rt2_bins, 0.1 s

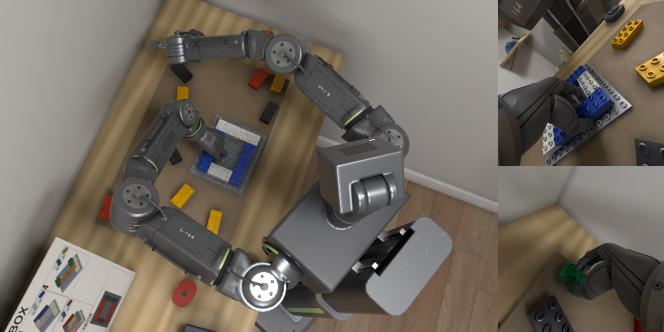R 661 -189 29, 0 0 -100, 34 -94 0, 27, tips 13 18 104, 20 58 105, 6 58 105, -9 35 48, -18 34 43. L 397 9 32, 0 -1 -100, 95 32 0, 25, tips 12 -18 104, 21 -56 105, 0 -56 104, -9 -36 48, -18 -35 43. Base. Camera 137 322 1346, 12 -27 -96, -73 -67 10

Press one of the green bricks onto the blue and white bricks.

0 128 128 128 128 128 128 218 128 128 128 128 128 128 128 128 128 128 128 128 128 128 128 128 128 128 128 128 128 224 128 128 128 128 128 128 128 128 128 128 128 128 128 128 128 128 128 128
